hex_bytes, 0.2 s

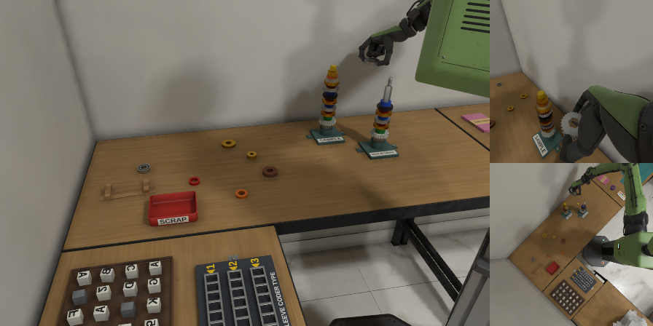R 406 443 1229, -38 87 -32, -63 1 77, 29, tips 16 17 111, 16 76 112, 6 45 63, -10 43 55. Base. Camera 704, -1 56 83, 100 2 0

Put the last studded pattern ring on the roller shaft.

87C75B8288D5805682DB1800800800800800800800800800800800800800800800
